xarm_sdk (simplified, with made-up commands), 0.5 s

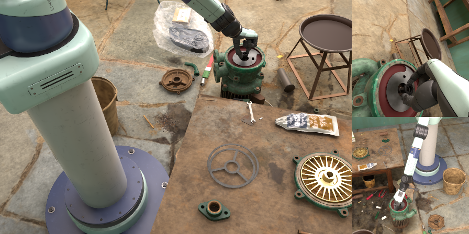R 715 79 318, 2 -21 -98, 99 11 0, 12, tips 16 28 124, 15 65 125, 7 45 65, -10 43 58, -22 41 52. Camera -54 -648 1187, 32 55 -77, 82 -57 -6
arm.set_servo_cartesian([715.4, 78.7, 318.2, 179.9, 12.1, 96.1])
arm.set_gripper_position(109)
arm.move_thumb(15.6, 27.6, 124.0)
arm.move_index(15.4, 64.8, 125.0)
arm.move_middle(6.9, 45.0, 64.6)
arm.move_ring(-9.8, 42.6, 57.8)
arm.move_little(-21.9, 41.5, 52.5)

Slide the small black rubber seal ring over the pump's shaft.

arm.set_servo_cartesian([715.4, 78.8, 316.2, 179.9, 12.2, 96.1])
arm.set_gripper_position(0)
arm.move_thumb(15.5, 31.0, 123.5)
arm.move_index(15.9, 61.1, 124.4)
arm.move_middle(6.8, 45.0, 64.5)
arm.move_ring(-9.9, 41.9, 58.6)
arm.move_little(-21.6, 41.6, 52.5)
